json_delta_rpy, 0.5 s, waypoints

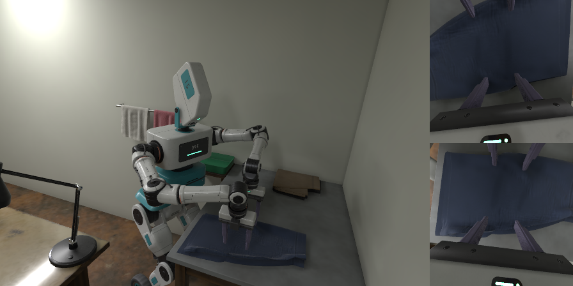R 565 -162 59, -9 21 -97, 92 39 0, 76. L 497 -2 51, 3 -5 -100, -92 -40 -1, 76. Base. Camera 1033 -865 751, -62 71 -32, 74 67 6

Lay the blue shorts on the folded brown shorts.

{"right": {"position": {"x": 2.7, "y": -5.8, "z": -28.6}, "rotation": {"roll": 0.1, "pitch": 0.0, "yaw": 0.1}}, "left": {"position": {"x": -4.6, "y": 11.4, "z": -28.8}, "rotation": {"roll": -0.1, "pitch": 0.1, "yaw": 0.0}}}
